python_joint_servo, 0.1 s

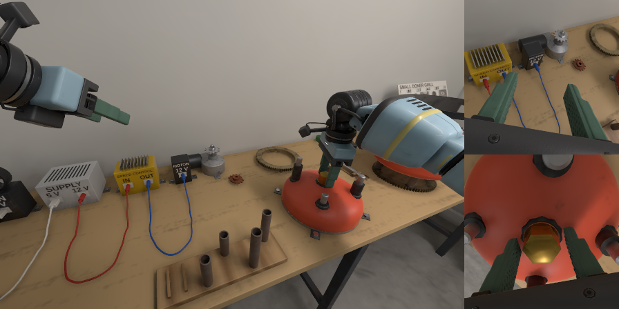R joints 128 28 -80 54 -95 100 -58, 680 -279 107, 0 0 -100, 99 -11 0, 51. L joints 129 52 -55 116 -110 87 45, 577 226 324, 76 -21 -61, -26 -97 1, 54. Torso joints 271. Base. Camera 245 -1 436, 86 -1 -50, -1 -100 0
right.servo_j([2.226, 0.489, -1.391, 0.942, -1.664, 1.750, -1.013])
right.gripper.move(0.051)
left.servo_j([2.252, 0.909, -0.957, 2.024, -1.913, 1.520, 0.784])
left.gripper.move(0.054)
torso.move(0.271)
base.move(0.000, 0.000, 0.000)

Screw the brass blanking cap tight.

right.servo_j([2.228, 0.490, -1.396, 0.943, -1.660, 1.747, -1.330])
